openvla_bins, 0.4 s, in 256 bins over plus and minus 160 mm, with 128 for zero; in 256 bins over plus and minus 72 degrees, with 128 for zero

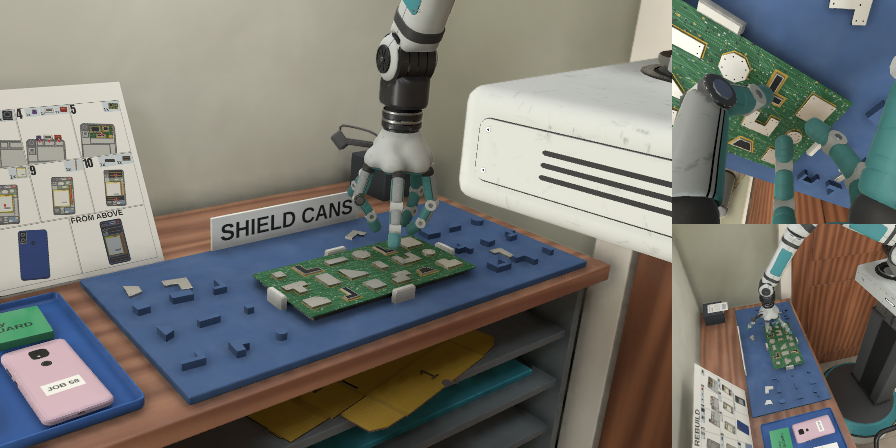R 90 -3 1144, -5 93 36, 97 -4 24, 40, tips 0 -28 147, 112 -37 129, 17 22 146, -16 23 146, -112 -36 130. Base. Camera 474, 5 -93 -36

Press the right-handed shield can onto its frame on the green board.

100 114 170 125 186 150 65 128 128 128 128 128 128 128 128 128 128 128 128 128 128 128 128 128 128
